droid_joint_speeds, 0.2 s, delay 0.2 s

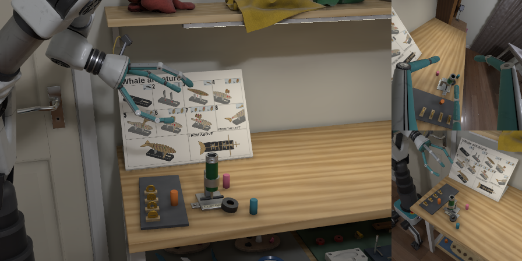R joints 139 27 -103 139 -116 89 30, 494 -41 300, 89 0 -45, -5 -100 -8, 103, tips 0 -57 200, 51 29 200, -51 29 200. Torso joints 317. Camera 388 -1119 639, 13 92 -37, 99 -14 -1

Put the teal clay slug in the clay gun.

[-0.19, 0.28, -0.24, -0.30, -0.03, -0.43, -0.54, 0.61, 0.000, 0.041, 0.000, -0.032, -0.019, 0.000, 0.032, -0.019, 0.000, -0.003]
